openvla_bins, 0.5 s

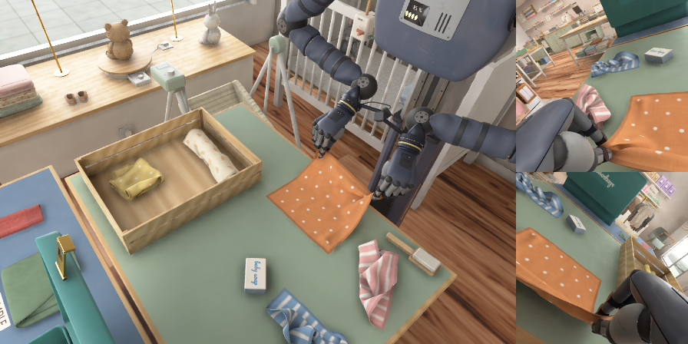R 190 -54 1060, -22 78 59, -73 26 -63, 0, tips 13 41 125, 16 52 126, 7 45 63, -10 43 56, -22 42 51. L 315 62 955, -32 73 60, 25 -55 80, 0, tips 12 -41 125, 17 -52 126, 6 -45 63, -10 -43 56, -22 -42 51. Base. Camera 1604, 3 -69 -72

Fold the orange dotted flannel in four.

110 130 118 137 131 119 0 128 128 128 128 128 128 128 128 128 128 128 128 128 128 128 112 129 118 136 130 123 0 128 128 128 128 128 128 128 128 128 128 128 128 128 128 128 128 128 128
